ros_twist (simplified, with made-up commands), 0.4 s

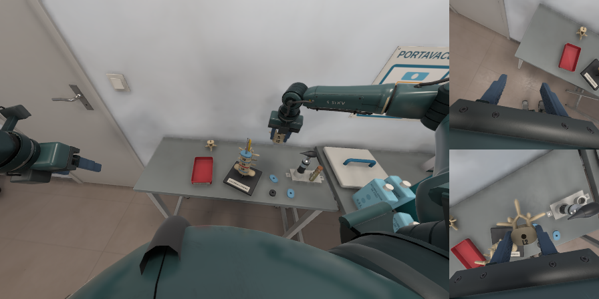R 496 -378 227, 16 -11 -98, -58 -81 0, 44. L 430 262 340, 43 -7 -90, -17 -99 0, 66. Base. Camera 106 -23 646, 67 -20 -72, -29 -96 0

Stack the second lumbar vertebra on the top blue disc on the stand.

right_twist: {linear: {x: -0.090, y: 0.167, z: 0.142}, angular: {x: -0.02, y: 0.01, z: -0.26}}
right_gripper: {position: 0.039}
left_twist: {linear: {x: 0.000, y: 0.000, z: 0.000}, angular: {x: 0.00, y: 0.00, z: 0.00}}
left_gripper: {position: 0.066}
cmd_vel: {linear: {x: 0.000, y: 0.000}, angular: {z: 0.000}}
